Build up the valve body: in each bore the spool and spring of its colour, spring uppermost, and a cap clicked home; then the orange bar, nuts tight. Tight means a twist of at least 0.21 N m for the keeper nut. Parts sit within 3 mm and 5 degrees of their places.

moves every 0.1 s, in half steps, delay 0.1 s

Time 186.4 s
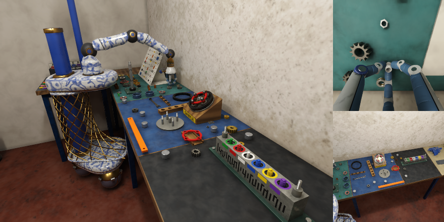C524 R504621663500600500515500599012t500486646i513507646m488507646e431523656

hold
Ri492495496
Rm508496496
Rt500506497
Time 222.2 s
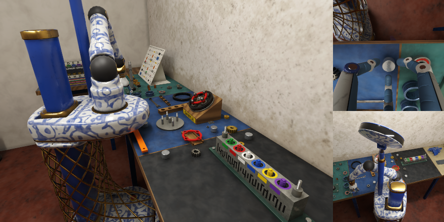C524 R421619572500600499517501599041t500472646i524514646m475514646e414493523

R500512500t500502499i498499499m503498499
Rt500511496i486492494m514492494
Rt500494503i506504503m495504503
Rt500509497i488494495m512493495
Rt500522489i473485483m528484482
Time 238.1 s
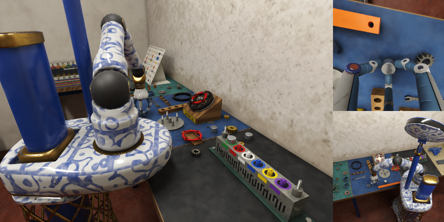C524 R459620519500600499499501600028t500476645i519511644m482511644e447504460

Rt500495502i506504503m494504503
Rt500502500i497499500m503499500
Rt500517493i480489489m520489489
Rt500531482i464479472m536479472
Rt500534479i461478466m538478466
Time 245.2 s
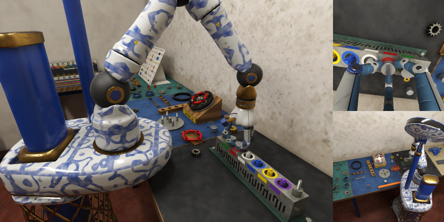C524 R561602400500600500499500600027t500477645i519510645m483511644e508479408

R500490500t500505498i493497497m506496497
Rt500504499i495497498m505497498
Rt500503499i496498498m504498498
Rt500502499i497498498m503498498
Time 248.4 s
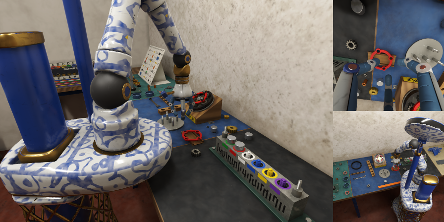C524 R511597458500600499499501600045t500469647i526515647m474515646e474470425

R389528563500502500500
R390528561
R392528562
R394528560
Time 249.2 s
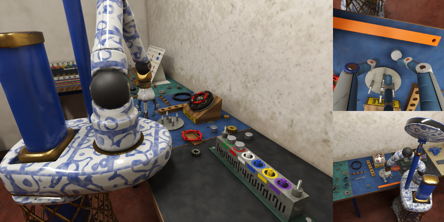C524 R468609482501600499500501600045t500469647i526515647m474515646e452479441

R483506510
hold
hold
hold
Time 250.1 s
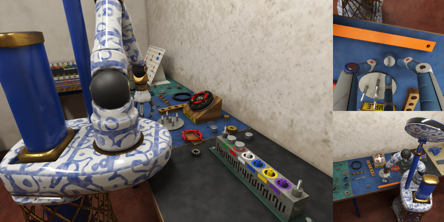C524 R465613484500600499500501600045t500469647i526515647m474515646e451482443

R498534499t500505499i494496498m506497498e498522522
R501524498t500516494i480488491m520489491
R501512498t500504499i494497498m505497499
Rt500497501i504502502m496502502
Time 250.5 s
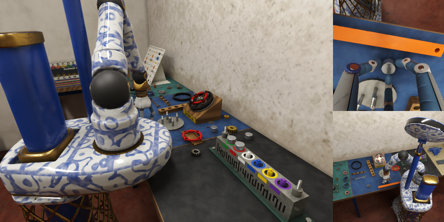C524 R465620484500600499500501600028t500477645i519510644m481511644e451487449

Rt500495502i506504503m493504503
Rt500510496i487493494m513493494
Rt500526487i468482479m532482479
Rt500535478i458476464m542476464
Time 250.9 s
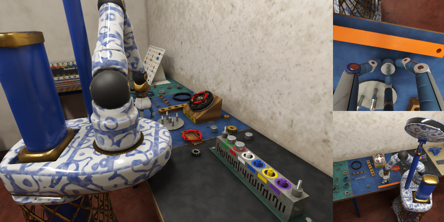C524 R465620484500600500500500600028t500477645i519511645m481511645e451487449

Rt500532480i462479468m538478468
hold
hold
R502474501
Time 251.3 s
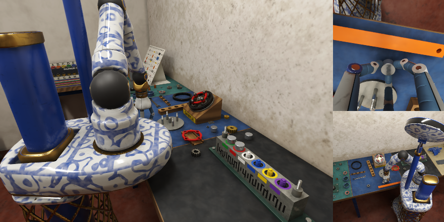C524 R465620484500600500500500600026t500478644i518510644m482510644e451487449

R504450499
R517438490
R529442483
R534460482
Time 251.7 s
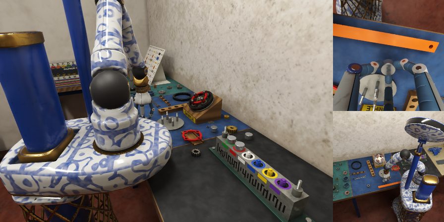C524 R467611483500600500500500600026t500478644i518510644m482510644e452479441

R530478481
R542484476
R559480464
R584474450
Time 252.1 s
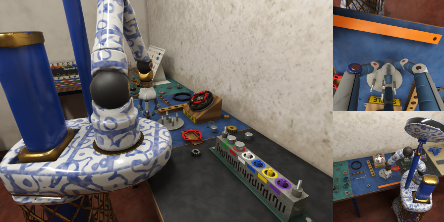C524 R475606478500600500500500600026t500478644i518510644m482510644e457476436

R604470439e547476463
R614468434e550478462
R614468432e550482462
R615468430e549486464
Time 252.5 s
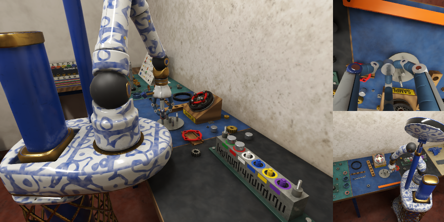C524 R497599465500600500500500600026t500478644i518510644m482510644e468471428

R613468429498498499500e545490465
R608468424e543492464
R604470416e539494463
R596468408500500500500e533492461
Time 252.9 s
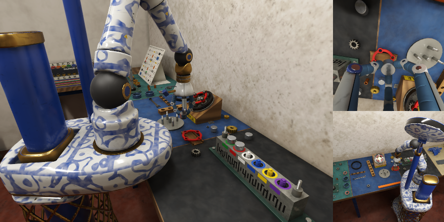C524 R520593450500600500499500600025t500478644i518510644m482510644e477469420

R589468402
R579470399
R573472400
R561478415
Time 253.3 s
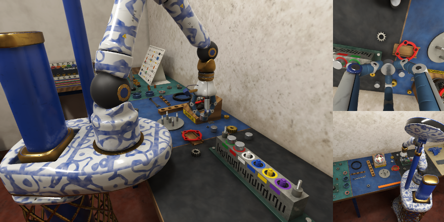C524 R538586429500600500499500600025t500478644i518510644m482510644e484467411

R547484434
R533490455
R524496467
R530502458
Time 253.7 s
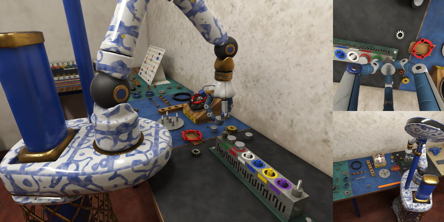C524 R547583416500600500499500600025t500478644i518510644m482510644e487468408

R542504439
R560508417e548520492
R568512404e559526489
R561524413e562530486
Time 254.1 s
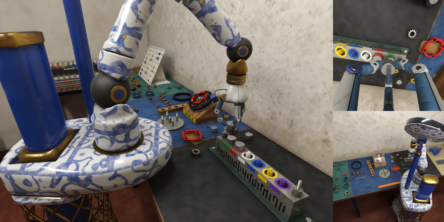C524 R557585402500600500499500600025t500478644i518510644m482510644e497471406

R546534432e556530484
R525538461e541526493
R510534486
R503520497
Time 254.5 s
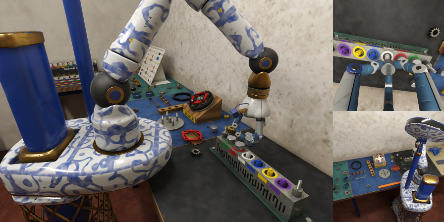C524 R565592390500600500499500600025t500478644i518510644m482510644e506477404

hold
hold
hold
hold
R498510501
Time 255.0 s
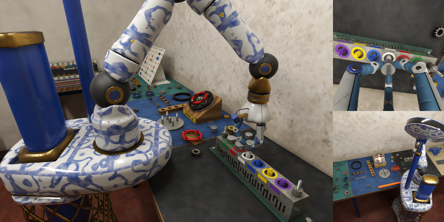C524 R566593389500600499499501600025t500478644i518510644m482510644e507477404

R496520501
R498524499
R498524499
R500522500
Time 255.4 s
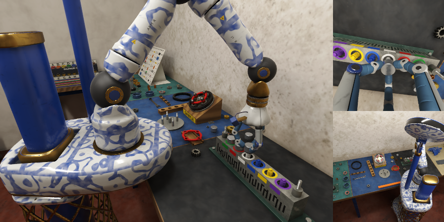C524 R565597390500600499499501600025t500478644i518510644m482510644e509479404

R498522499
R500522500
R498524499
R498524499
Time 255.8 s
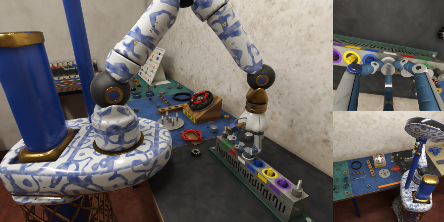C524 R565602390500600499499501600025t500478644i518510644m482510644e511481404

R498530499
hold
hold
R499520502
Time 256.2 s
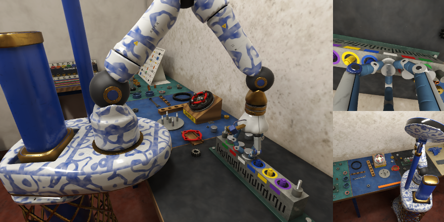C524 R565602389501600499499501600025t500479643i518510643m483511643e512481404

R499512502
R499508502
R500504500
R500502500
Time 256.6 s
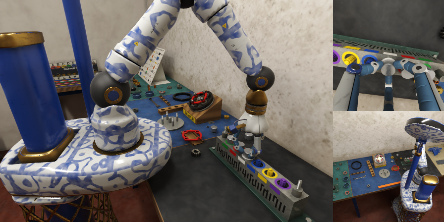C524 R565602389501600499499501600025t500479644i518510644m483510644e511481404

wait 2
Rt500526485i467481475m532481475
R499500502t500521490i473485482m527484483
R499498502t500515494i479488489m520488489
R500494500t500510497i486493494m513492494
R500492500t500506498i491496497m508496497
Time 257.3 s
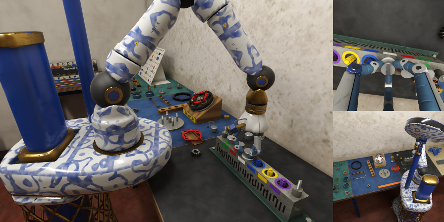C524 R565602390500600499499501600027t500477645i518510645m482510645e511481404

R500490500t500504498i493497497m506497497
Rt500503498i495498497m504498498
Rt500503499i496498498m504498498
Rt500502500i497499499m503499499
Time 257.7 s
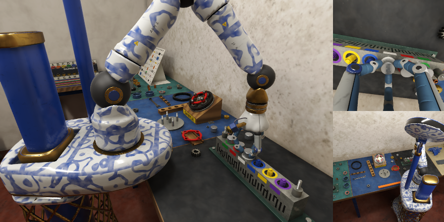C524 R565601390500600499499501600029t500476645i519510645m481511645e511480404

Rm502499499
Rt500501499i498499499m501499499
R498496499t500501499i499500499m501500499
Rt500500499i500500499m499500500
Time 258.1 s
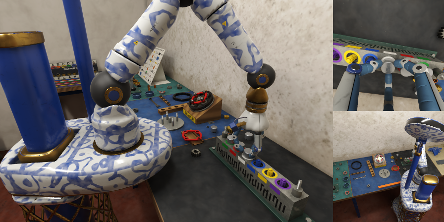C524 R565600390500600499499501600031t500475646i520511646m480511645e510480404

R500496500t500499500i501500500
R500492500
R499474504t500499500i501500500m499501500
R497456512t500498500i502501500m498502500e473482509
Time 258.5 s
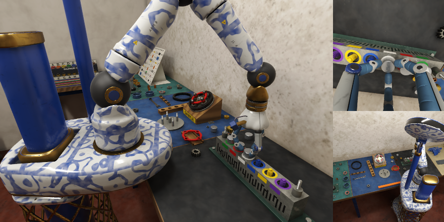C524 R565598390500600499498501600032t500474646i521511646m480511645e509479404

R496452528t500497501i504503501m495503501
R495462542t500497501i505503501
R495478540t500497501i504503501m496502501
R493488540
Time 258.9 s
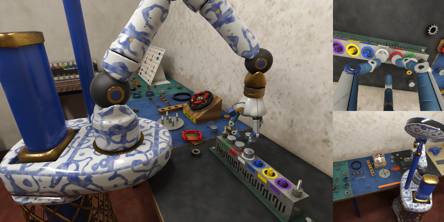C524 R564590397500600499499501600041t500471646i525514646m475514646e503475407

R490490559
R488488584
R485488593
R488492584
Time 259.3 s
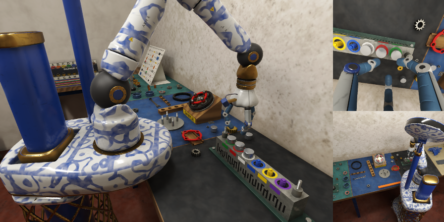C524 R562588412500600499499501600044t500470647i526515646m474515646e499474412

R489496563e486502527
R492500545e492504523
R493504548e494506521
R491512564e496512528
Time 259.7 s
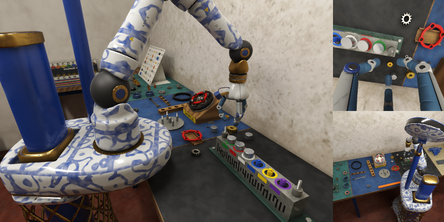C524 R560587424500600499499501600044t500470647i526515646m474515646e496475417

R486530589e501522544
R483548609e503534559
R481562617
R480568613
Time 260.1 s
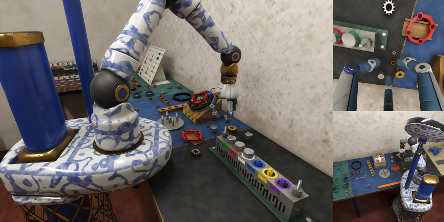C524 R557596445500600499499501600044t500470647i526515646m474515646e497482429

R483562601
R488552584
R489538561
R493526540
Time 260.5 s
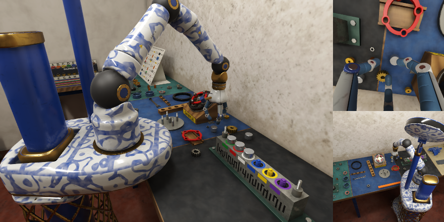C524 R554608463500600499499501600044t500470647i526515646m474515646e498492439

R497512520
hold
hold
R501500498
